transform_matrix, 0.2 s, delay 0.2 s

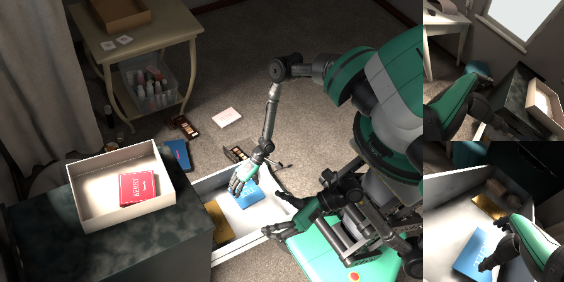R 311 -347 76, 1 10 -99, 99 13 2, 96, tips 16 -10 124, 21 101 126, 4 103 126, -13 99 123, -28 101 104. L 480 -2 560, 50 -72 -48, -75 -64 19, 96, tips 15 12 123, 21 -106 124, 4 -106 125, -13 -107 122, -28 -104 102. Camera 940 447 1641, -31 -54 -78, -88 47 2
right matrix: -0.129 0.992 0.007 0.311 0.987 0.128 0.100 -0.347 0.098 0.020 -0.995 0.076; gripper: 0.096; thumb: 0.016 -0.010 0.124; index: 0.021 0.101 0.126; middle: 0.004 0.103 0.126; ring: -0.013 0.099 0.123; little: -0.028 0.101 0.104
left matrix: 0.439 -0.748 0.498 0.480 -0.265 -0.637 -0.723 -0.002 0.859 0.185 -0.478 0.560; gripper: 0.096; thumb: 0.015 0.012 0.123; index: 0.021 -0.106 0.124; middle: 0.004 -0.106 0.125; ring: -0.013 -0.107 0.122; little: -0.028 -0.104 0.102

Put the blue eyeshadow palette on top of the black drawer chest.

right matrix: -0.073 0.997 0.015 0.293 0.993 0.071 0.099 -0.361 0.098 0.022 -0.995 0.064; thumb: 0.015 -0.031 0.111; index: 0.021 0.124 0.111; middle: 0.004 0.124 0.113; ring: -0.013 0.125 0.110; little: -0.029 0.122 0.089
left matrix: 0.439 -0.748 0.498 0.480 -0.265 -0.638 -0.723 -0.002 0.859 0.185 -0.478 0.560
